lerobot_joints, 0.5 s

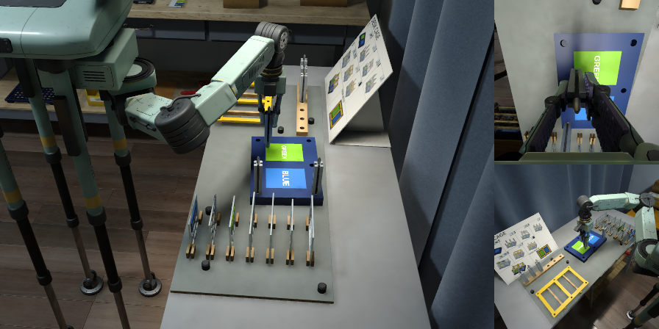R joints 60 108 -68 120 -63 99 -28, 598 29 978, 0 1 -100, 100 5 0, 21. Torso joints 609. Base. Camera 636 -1171 1767, -6 78 -62, 100 8 0
{"j1.pos": 60.5, "j2.pos": 107.6, "j3.pos": -67.7, "j4.pos": 119.9, "j5.pos": -63.2, "j6.pos": 99.1, "j7.pos": -27.7, "grip.pos": 18, "t1.pos": 609.4, "forward.pos": 0.0, "left.pos": 0.0, "turn_left.pos": 0.0}

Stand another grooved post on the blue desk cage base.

{"j1.pos": 71.5, "j2.pos": 104.8, "j3.pos": -65.6, "j4.pos": 124.4, "j5.pos": -63.1, "j6.pos": 100.8, "j7.pos": -34.3, "grip.pos": 10, "t1.pos": 609.4, "forward.pos": 0.0, "left.pos": 0.0, "turn_left.pos": 0.0}
